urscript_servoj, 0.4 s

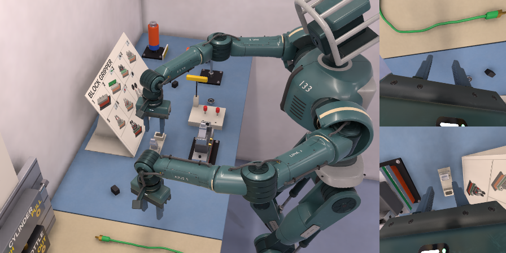R joints 91 3 -92 48 -88 89 -33, 587 -29 125, 0 0 -100, 98 -21 0, 42. L joints 95 38 -106 64 99 -80 81, 581 299 90, -1 0 -100, 83 -56 -1, 46. Torso joints 408. Base. Camera 498 1096 1161, -2 -74 -67, -100 2 2
servoj([1.5847, 0.0549, -1.6069, 0.8379, -1.5344, 1.5579, -0.5794]) # right
rq_move(157) # right
servoj([1.6501, 0.6663, -1.8479, 1.1229, 1.7289, -1.3997, 1.4122]) # left
rq_move(149) # left
set_torso([0.408])
set_base([0.000, 0.000, 0.0000])

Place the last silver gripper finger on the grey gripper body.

servoj([1.5528, 0.0269, -1.6204, 0.7764, -1.5511, 1.5219, -0.6129]) # right
servoj([1.6496, 0.6661, -1.8477, 1.1218, 1.7296, -1.3998, 1.4112]) # left
set_base([0.000, 0.000, -0.0002])
